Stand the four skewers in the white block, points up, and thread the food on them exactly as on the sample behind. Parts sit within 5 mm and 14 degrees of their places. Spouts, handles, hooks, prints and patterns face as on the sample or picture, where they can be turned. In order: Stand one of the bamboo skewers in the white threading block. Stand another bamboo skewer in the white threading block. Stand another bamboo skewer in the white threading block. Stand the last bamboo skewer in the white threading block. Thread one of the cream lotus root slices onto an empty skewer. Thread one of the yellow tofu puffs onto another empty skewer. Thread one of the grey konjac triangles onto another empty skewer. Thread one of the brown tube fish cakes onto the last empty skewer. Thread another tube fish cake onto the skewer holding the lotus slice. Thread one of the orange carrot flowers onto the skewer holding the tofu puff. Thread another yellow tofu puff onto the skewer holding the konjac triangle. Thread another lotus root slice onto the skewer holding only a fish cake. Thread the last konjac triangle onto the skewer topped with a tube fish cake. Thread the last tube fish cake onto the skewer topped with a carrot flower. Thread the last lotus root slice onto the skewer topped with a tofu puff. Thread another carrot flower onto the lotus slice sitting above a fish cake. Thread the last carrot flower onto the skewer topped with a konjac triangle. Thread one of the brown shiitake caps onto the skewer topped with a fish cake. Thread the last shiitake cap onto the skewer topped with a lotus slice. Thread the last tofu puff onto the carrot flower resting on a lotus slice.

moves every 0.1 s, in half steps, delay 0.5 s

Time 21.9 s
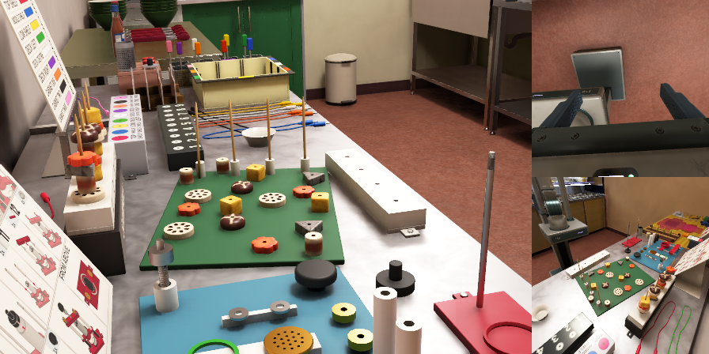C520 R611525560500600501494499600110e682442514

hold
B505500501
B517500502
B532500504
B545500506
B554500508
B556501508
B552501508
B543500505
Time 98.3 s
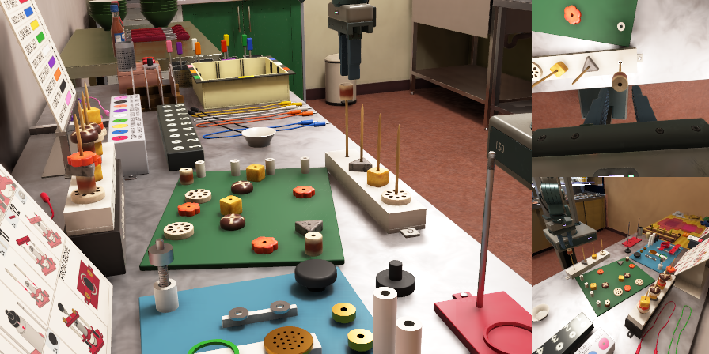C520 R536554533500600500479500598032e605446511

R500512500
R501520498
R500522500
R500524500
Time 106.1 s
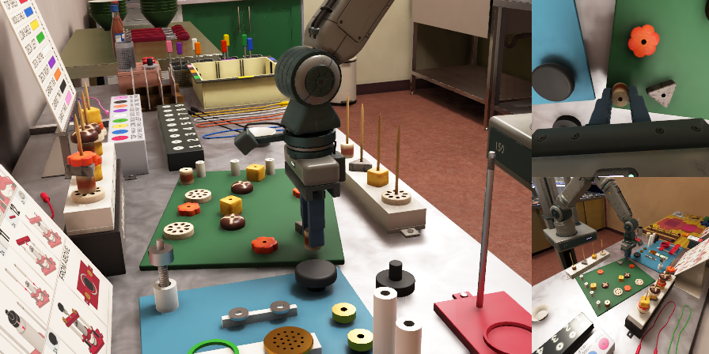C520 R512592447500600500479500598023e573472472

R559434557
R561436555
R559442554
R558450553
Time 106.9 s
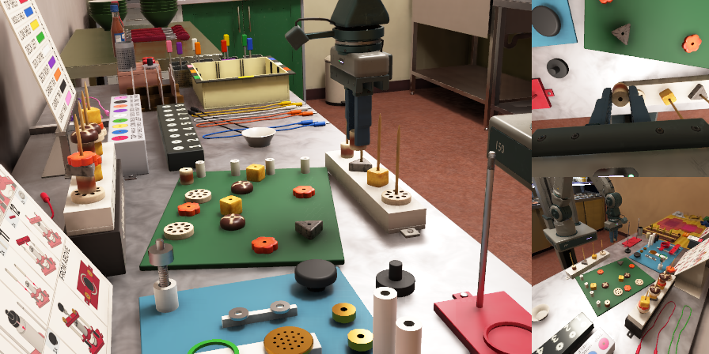C520 R533561467500600500479500598023e602448491

hold
hold
R512506505
R525512508
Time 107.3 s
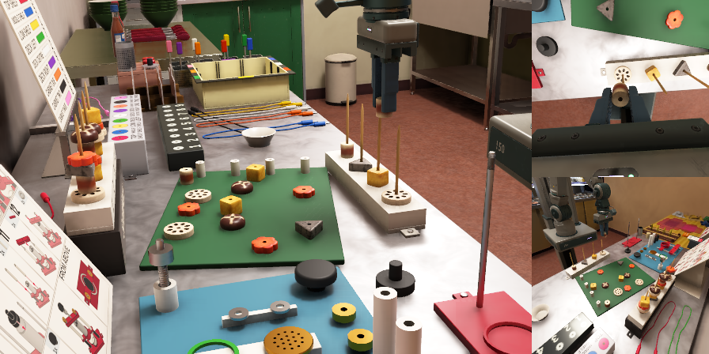C520 R542554475500600500479500598023e610445497

R525516508
R517518504
R509520502
R502520501
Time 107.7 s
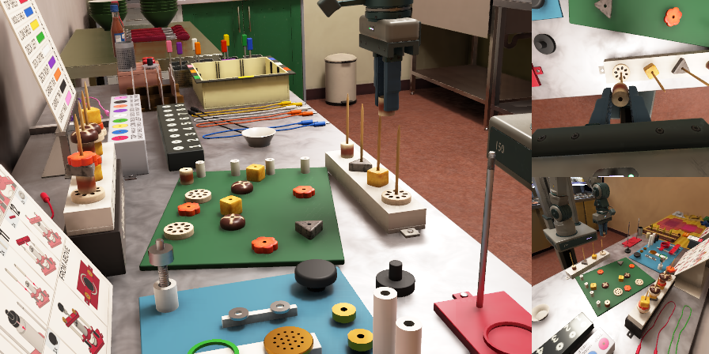C520 R542555475500600500479500598023e611445497

R500520500
R500518500500500500509
hold
hold
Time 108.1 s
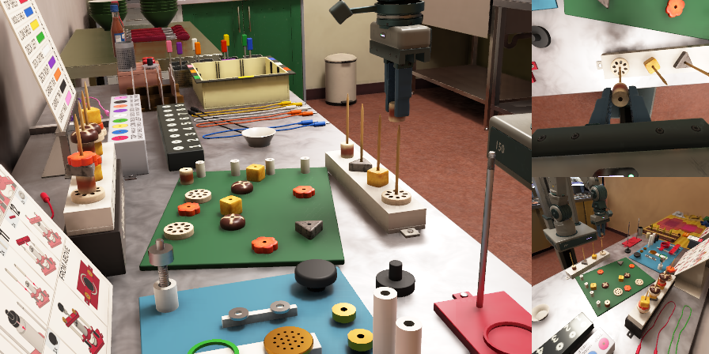C520 R547559476500600500479500598023e612444497

R500500500
R500498500
R504484501
R506468502
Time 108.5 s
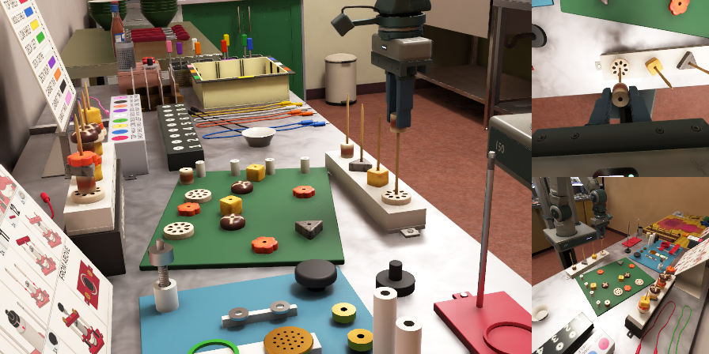C520 R547563476500600500479500598032e609445496

R507462504
R506466502
R504478501
hold
hold
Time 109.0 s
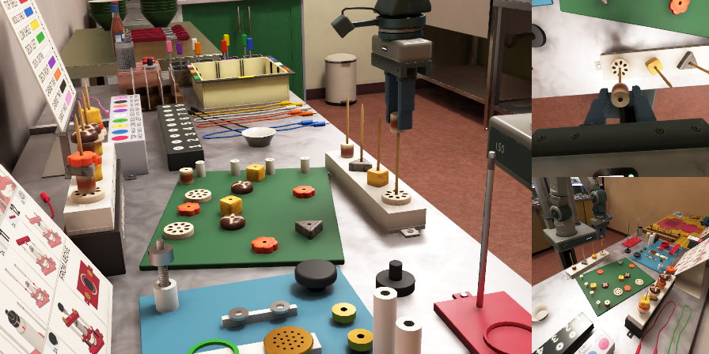C520 R547559477500600500479500598032e612444498

hold
R500500500500500500481
hold
hold
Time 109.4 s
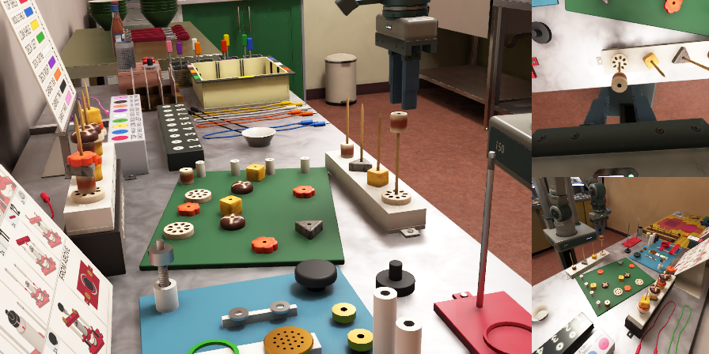C520 R548554477500600500479500598032e616443500

hold
R500504500
R500512500
R500518500
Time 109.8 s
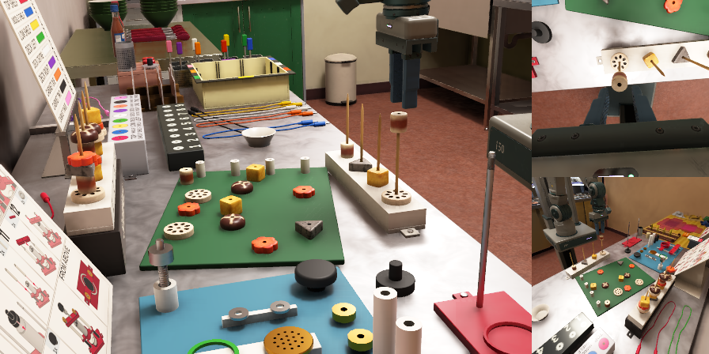C520 R548554477500600500479500598013e616443500

R500520500
R500522500
R500526500
R500530500
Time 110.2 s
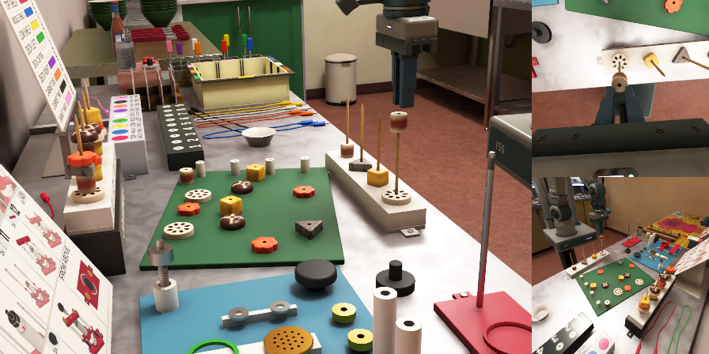C520 R548555477500600500479500598013e615443499

R500530500
R500530500
R500530500
R498530499501500496500
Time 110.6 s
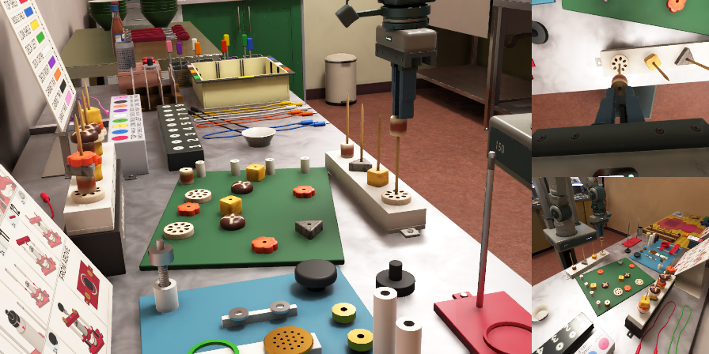C520 R548560477500600500479500598013e612444498

R501530498502500488500
R500530500504500483500e456520472
R498528499506500477500
R500528497506500474500
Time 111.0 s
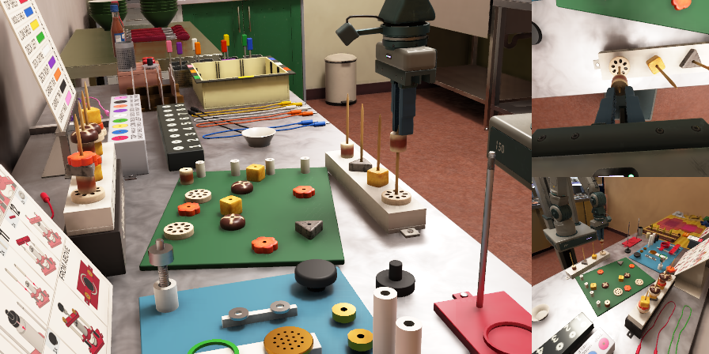C520 R548567477500600500479500598013e608446495

R500528500506500471500
R499528502506500471500
R498530499504500473500
R498526499503500477500
